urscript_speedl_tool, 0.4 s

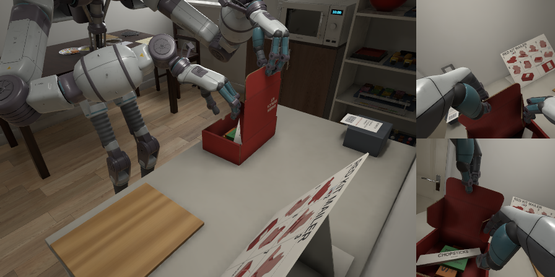R 43 406 785, 39 92 2, 69 -28 -67, 61, tips 21 17 153, 30 98 155, 6 101 155. L 169 288 813, -3 96 -28, -68 18 71, 0, tips 23 -49 153, 30 -66 155, 6 -64 153. Base. Camera 565, -1 54 84, 100 2 0

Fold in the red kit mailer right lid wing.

speedl(in_tool([-0.107, 0.002, -0.047, 0.39, 0.36, -0.08]), a=5) # right
rq_move(123) # right
set_thumb([0.000, 0.000, 0.000]) # right
set_index([0.000, 0.000, 0.000]) # right
set_middle([0.000, -0.005, 0.000]) # right
speedl(in_tool([0.000, 0.001, -0.001, 0.05, -0.02, -0.19]), a=5) # left
rq_move(255) # left
set_thumb([-0.003, -0.001, -0.002]) # left
set_index([0.000, 0.000, 0.000]) # left
set_middle([-0.001, -0.005, 0.003]) # left
set_base([0.000, 0.000, 0.000])
